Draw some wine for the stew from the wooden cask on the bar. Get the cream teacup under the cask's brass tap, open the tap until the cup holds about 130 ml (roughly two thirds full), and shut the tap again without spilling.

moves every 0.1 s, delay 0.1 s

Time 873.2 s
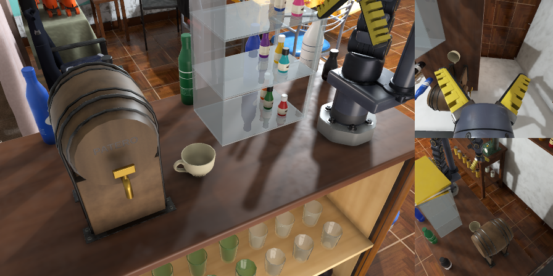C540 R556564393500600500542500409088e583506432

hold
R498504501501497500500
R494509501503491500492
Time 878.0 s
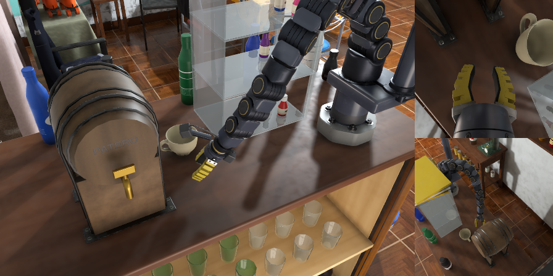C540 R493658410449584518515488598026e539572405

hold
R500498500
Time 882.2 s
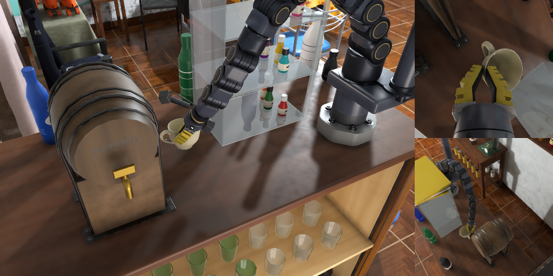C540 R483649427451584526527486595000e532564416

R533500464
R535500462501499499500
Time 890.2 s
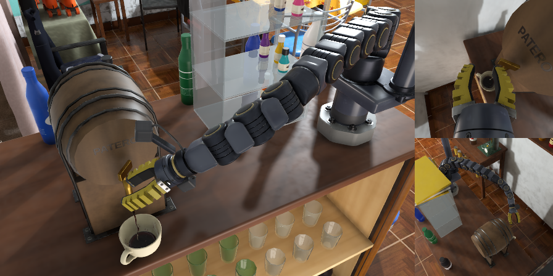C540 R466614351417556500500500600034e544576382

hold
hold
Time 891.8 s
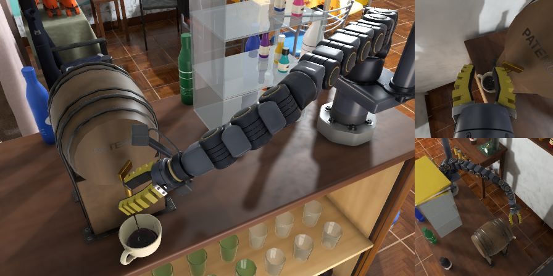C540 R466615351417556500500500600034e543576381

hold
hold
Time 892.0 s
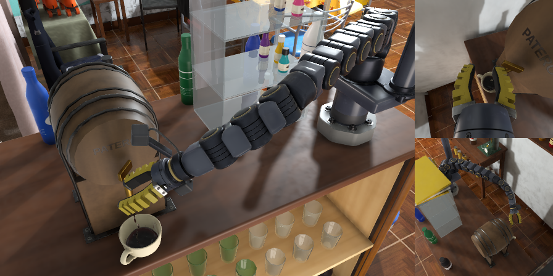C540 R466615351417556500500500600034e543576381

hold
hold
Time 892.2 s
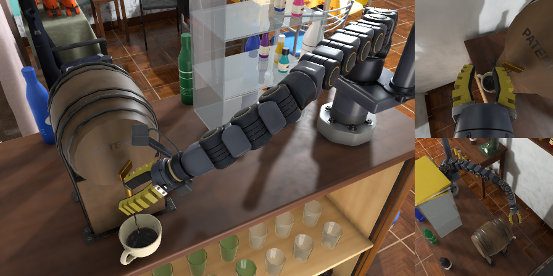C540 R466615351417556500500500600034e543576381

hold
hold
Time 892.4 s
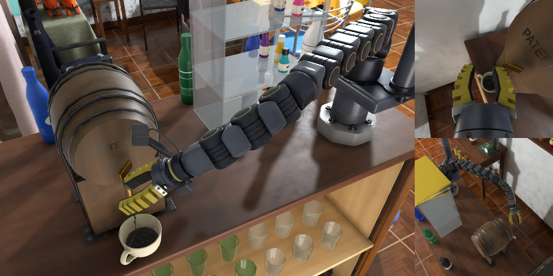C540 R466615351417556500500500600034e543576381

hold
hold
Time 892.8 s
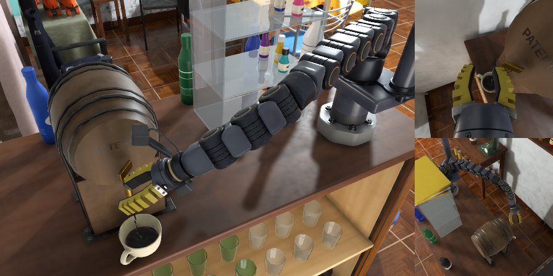C540 R466615351417556500500500600034e543576381

hold
hold
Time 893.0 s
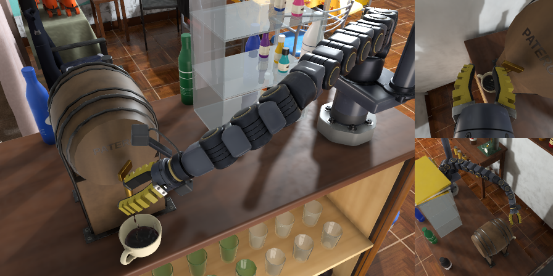C540 R466615351417556500500500600034e543576381

hold
hold
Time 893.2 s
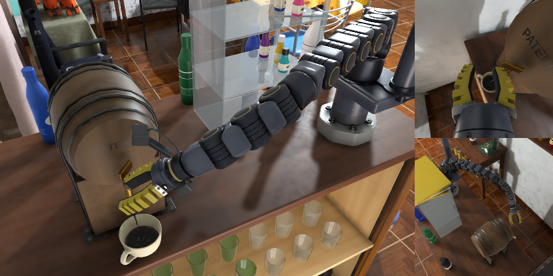C540 R466615351417556500500500600034e543576381

hold
hold
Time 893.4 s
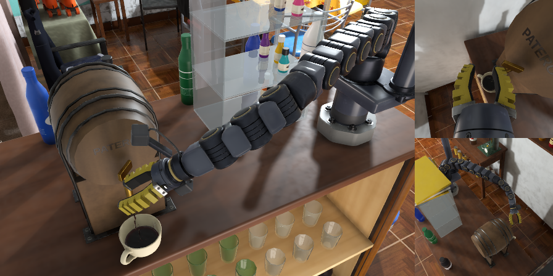C540 R466615351417556500500500600034e543576381

hold
hold
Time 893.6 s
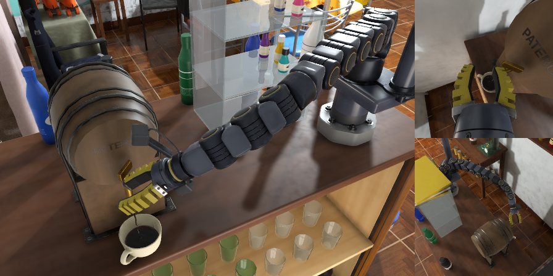C540 R466615351417556500500500600034e543576381

hold
hold
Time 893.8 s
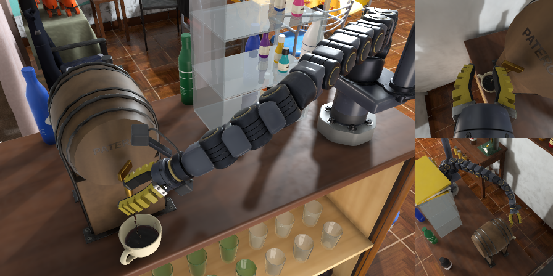C540 R466615351417556500500500600034e543576381

hold
hold
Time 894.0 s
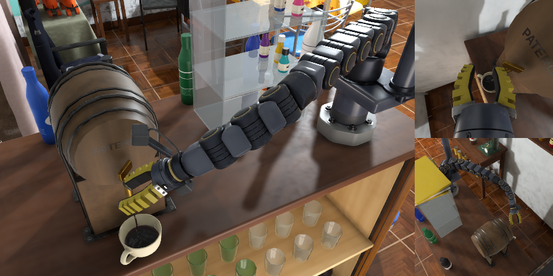C540 R466615351417556500500500600034e543576381

hold
hold
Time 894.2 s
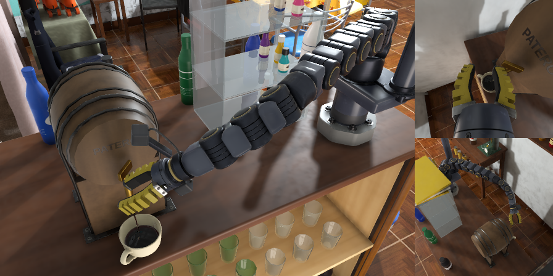C540 R466615351417556500500500600034e543576381

hold
hold
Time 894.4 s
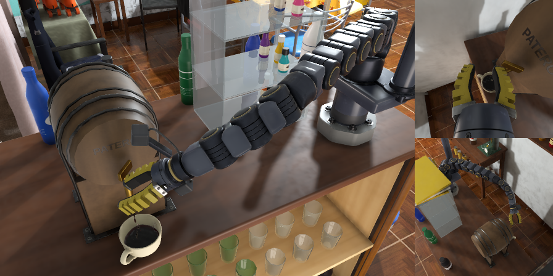C540 R466615351417556500500500600034e543576381

hold
hold
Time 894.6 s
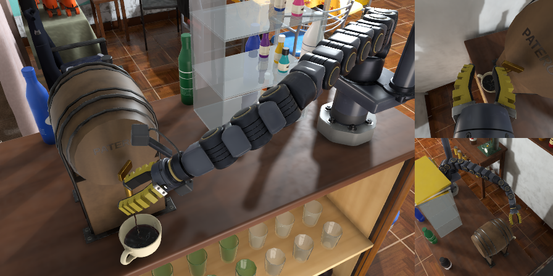C540 R466615351417556500500500600034e543576381

hold
hold
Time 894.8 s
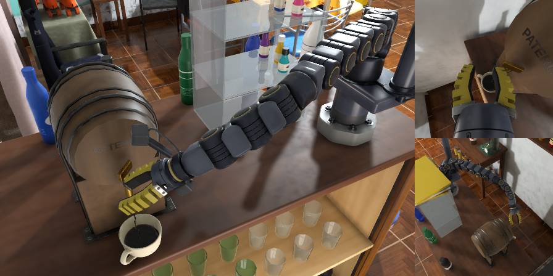C540 R466615351417556500500500600034e543576381

hold
hold
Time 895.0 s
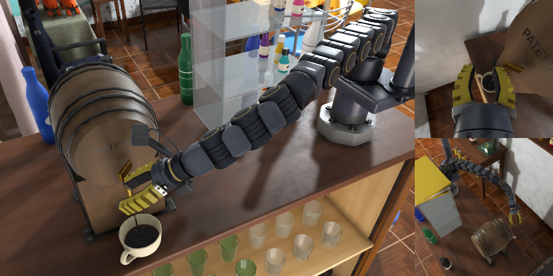C540 R466615351417556500500500600034e543576381

hold
hold
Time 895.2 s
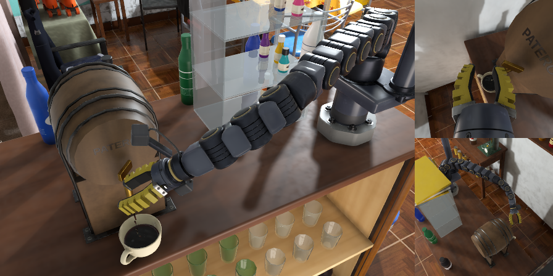C540 R466615351417556500500500600034e543576381

hold
hold
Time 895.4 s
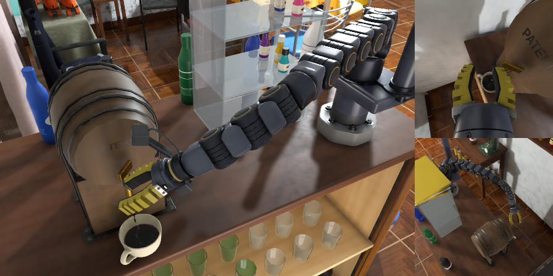C540 R466615351417556500500500600034e543576381

hold
hold
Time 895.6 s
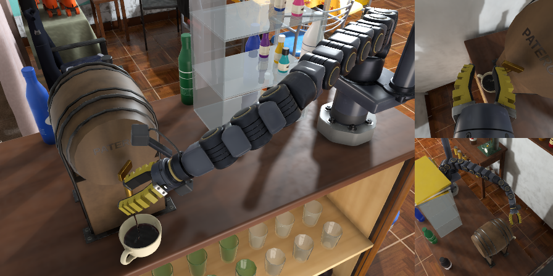C540 R466615351417556500500500600034e543576381

hold
hold
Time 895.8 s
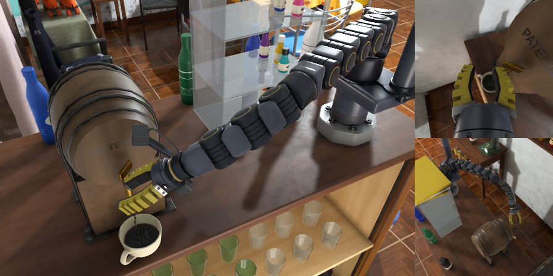C540 R466615351417556500500500600034e543576381

hold
hold
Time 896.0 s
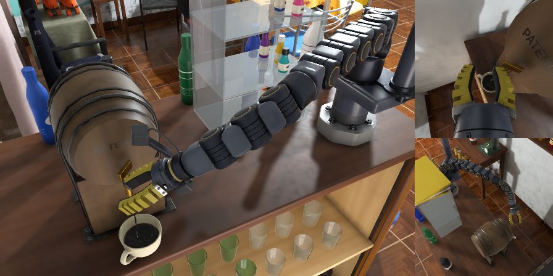C540 R466615351417556500500500600034e543576381

hold
hold
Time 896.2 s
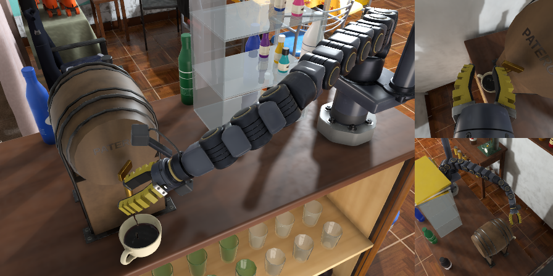C540 R466615351417556500500500600034e543576381

hold
hold
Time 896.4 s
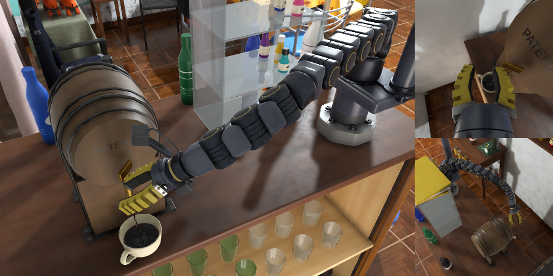C540 R466615351417556500500500600034e543576381

hold
hold
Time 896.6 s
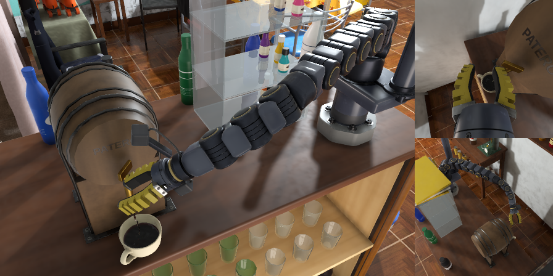C540 R466615351417556500500500600034e543576381

hold
hold
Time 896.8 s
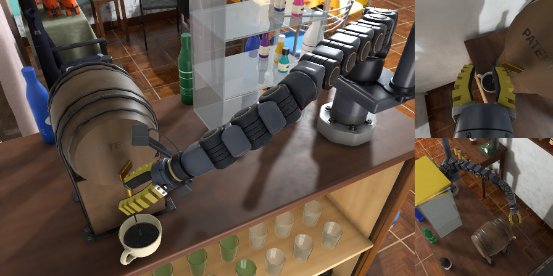C540 R466615351417556500500500600034e543576381

hold
hold
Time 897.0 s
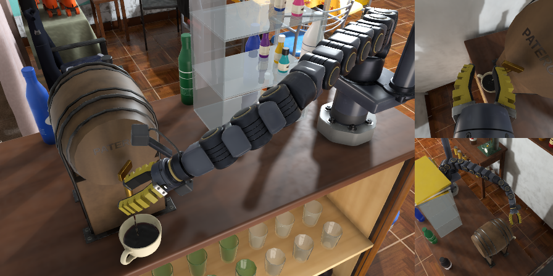C540 R466615351417556500500500600034e543576381

hold
hold
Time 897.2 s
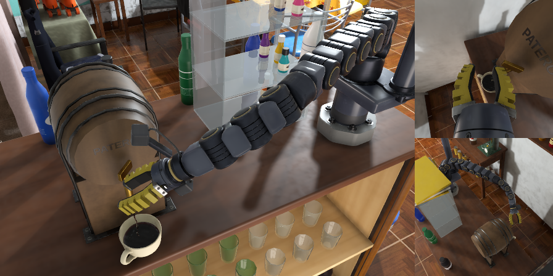C540 R466615351417556500500500600034e543576381

hold
hold
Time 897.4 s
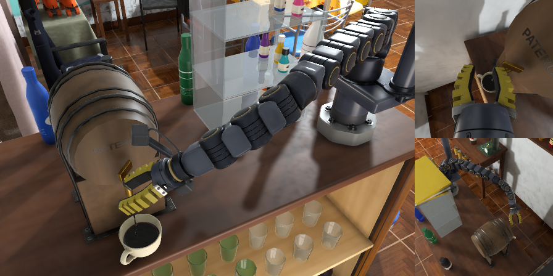C540 R466615351417556500500500600034e543576381

hold
hold
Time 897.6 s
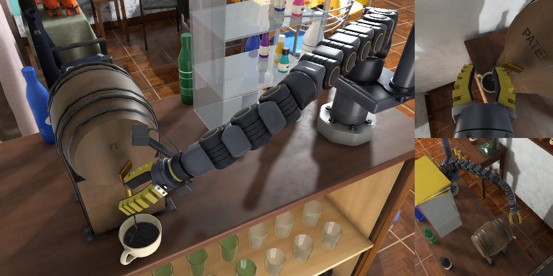C540 R466615351417556500500500600034e543576381

hold
hold
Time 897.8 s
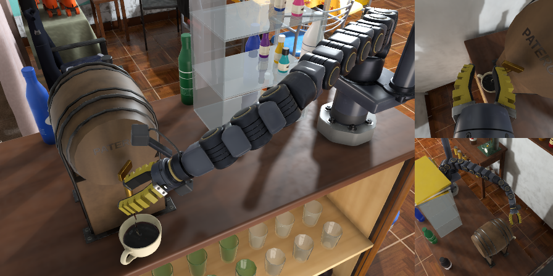C540 R466615351417556500500500600034e543576381

hold
hold
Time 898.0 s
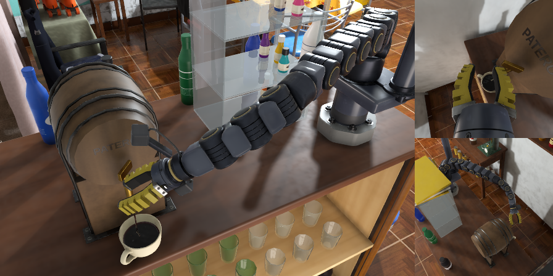C540 R466615351417556500500500600034e543576381

hold
hold
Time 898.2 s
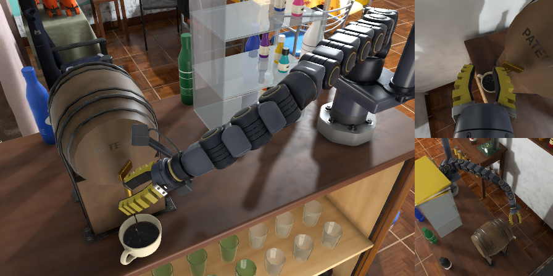C540 R466615351417556500500500600034e543576381

hold
hold
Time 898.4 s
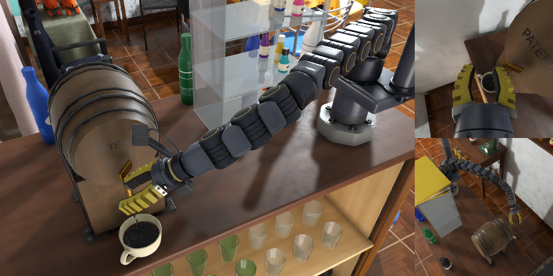C540 R466615351417556500500500600034e543576381

R499500500
R497500501
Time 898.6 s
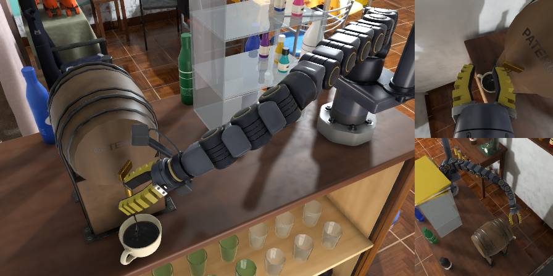C540 R466615351417556500500500600034e543576381

R496500501499499499500
R495500501
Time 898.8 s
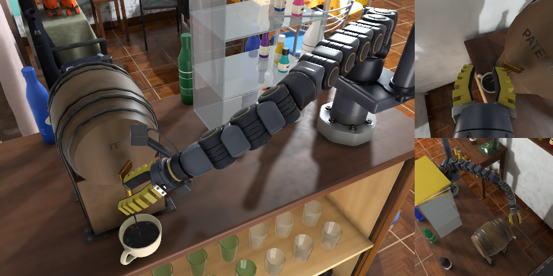C540 R465615351417556500500500600034e542576382

R495500501500500500500
R495500501
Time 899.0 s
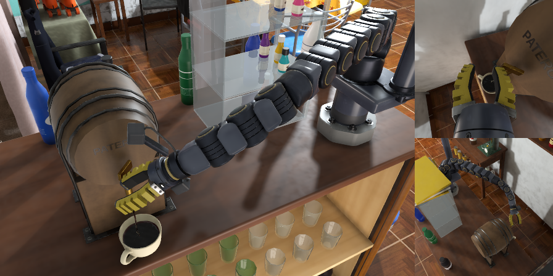C540 R464615351418557499499501600034e542577382

R496500501
R496500502
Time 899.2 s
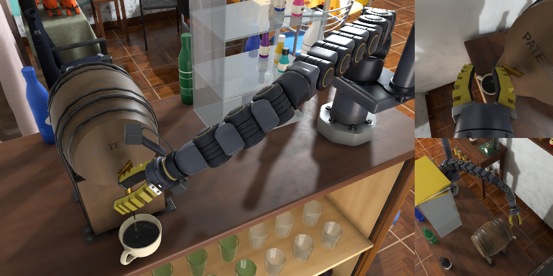C540 R463615351417556500500500600034e541577382

R496500502
R496500502
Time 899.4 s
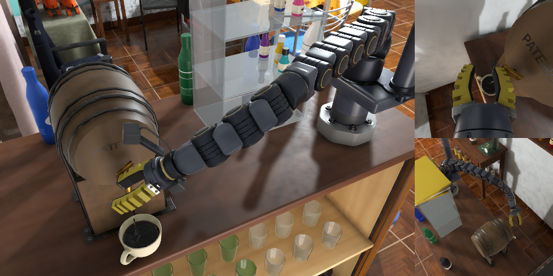C540 R462615351417556499500500600033e540578383

R496500503
R496500505
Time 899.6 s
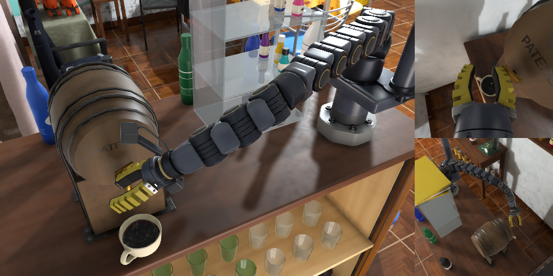C540 R462615352417556499500500600033e540578383

R496500507
hold
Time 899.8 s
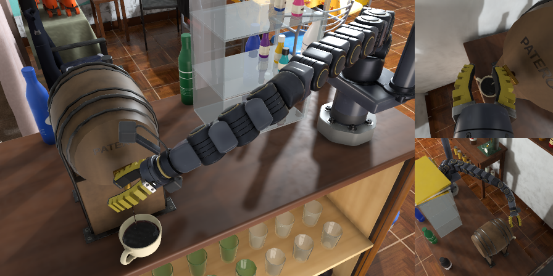C540 R461615353417556499499500600032e539577384

hold
hold
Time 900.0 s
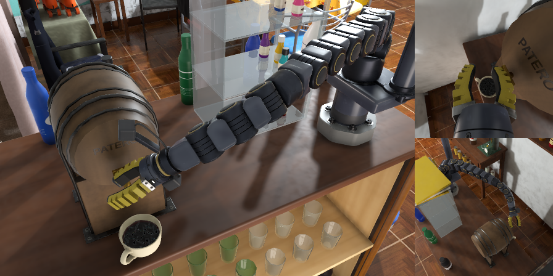C540 R461615353417556499499500600032e539577384

hold
R504499496
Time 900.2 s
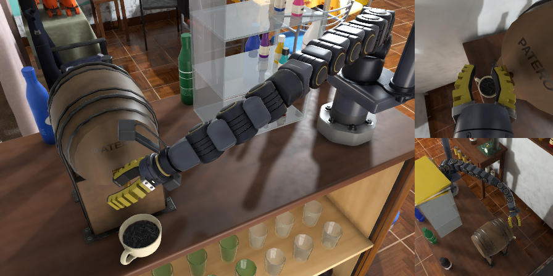C540 R461615353417556499499500600032e539577384

R511497489
R518493484
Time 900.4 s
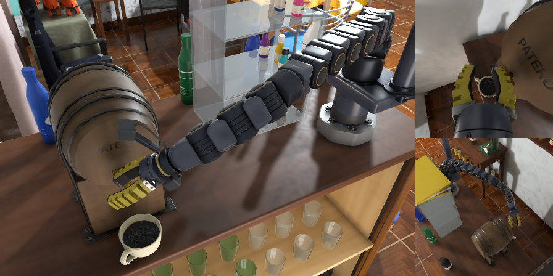C540 R462614352417556500500500600033e541577382

R522491483500500500515
R523489485
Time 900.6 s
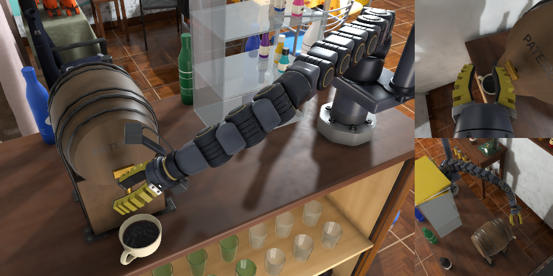C540 R465613349417556499499500600034e542577381

R524487487500500500540
R523487490500500500526
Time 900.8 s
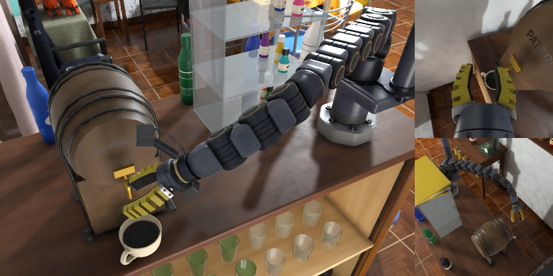C540 R471610345417556500500500600055e548573379

R522489492500500500522
R518491494
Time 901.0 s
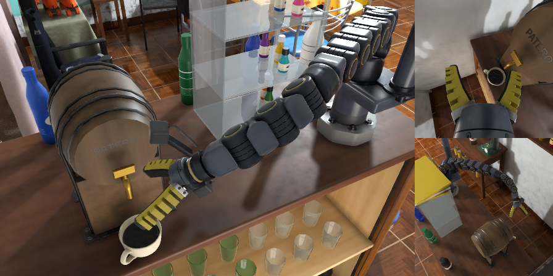C540 R476607343417556500500500600080e551569378

R513492496e511493497
R506496498
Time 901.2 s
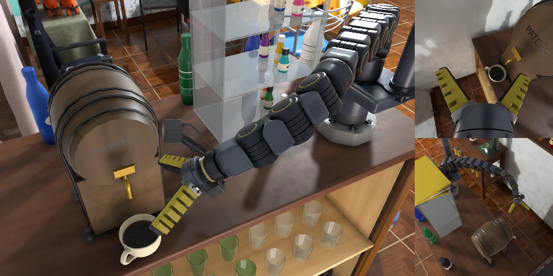C540 R480605342417556499499501600088e554567377

hold
R500500500
